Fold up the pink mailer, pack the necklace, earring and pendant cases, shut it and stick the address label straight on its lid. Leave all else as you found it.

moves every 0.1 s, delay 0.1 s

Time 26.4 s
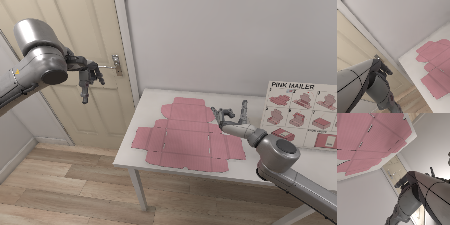C542 R562604369517496598402512517071t509490633i517608636m506547580r489543572e633614251 L437583372500600500486500401072t509510633i516390635m506453580r489457571e369575301

R486544480458524559500e470531499
R477545471457524555500e470528500
R471543464458523549500e471525500
R468537460461521541500e472522499
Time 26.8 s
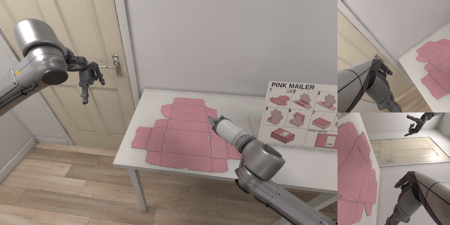C542 R556624360521565573427461556071t509490633i517608636m506547580r489543572e623624251 L437583372500600500486500401072t509510633i516390635m506453580r489457571e369575301

R468530459465518534500e475518499
R471521462470515526500e479514501
R477514467475512519500e483510502
R484509475482508512500e488506502
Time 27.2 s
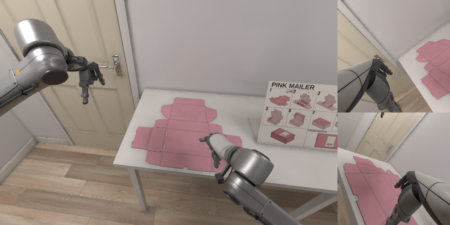C542 R540640339488597522471475592071t509490633i517608636m506547580r489543572e611634249 L437583372500600500486500401072t509510633i516390635m506453580r489457571e370575301

R490505485489505507500e493503502
R496501493e497501503
Re499500503
hold
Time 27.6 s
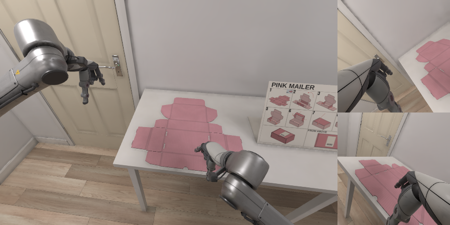C542 R535642333480597510479486597071t509490633i517608636m506547580r489543572e609635249 L437583372500600500486500401072t509510633i516390635m506453580r489457571e370575301

R501499500500500500500
hold
R501499499 L502501500500501500500
L508507504499505500500
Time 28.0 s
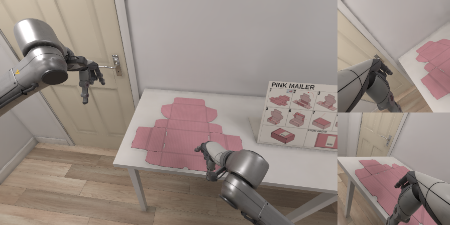C542 R535642334480598510479486597071t509490633i517608636m506547580r489543572e609635250 L437583372500600500486500401072t509510633i516390635m506453580r489457571e370575301

L517517510497510500500e514515512
L527528516496516499500e524525518
L539538521495522499500e533532522
L550545522496526499500e542535525
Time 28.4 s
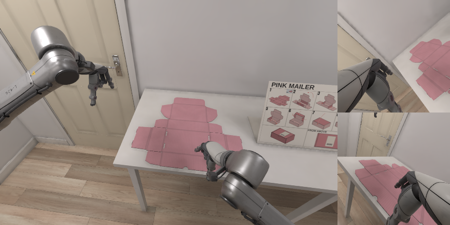C542 R535642334480598510479486597071t509490633i517608636m506547580r489543572e609635250 L443591377500600495471495404072t509510633i516390635m506453580r489457571e375581306

L562551520497530498500e549536525
L572554516499533498500e555536523
L579554511502534498500e560533521
L582552504504533497500e561530516
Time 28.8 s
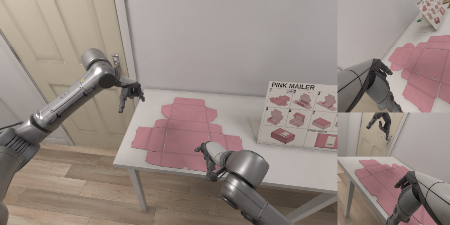C542 R535642333480598510479486597071t509490633i517608636m506547580r489543572e609635249 L469613386499599489433491427072t509510633i516390635m506453580r489457571e396596316

L581548498505531497500e560525512
L574541493505527497500e555520508
L563532490505523497500e548515504
L548523489505517498500e536511501
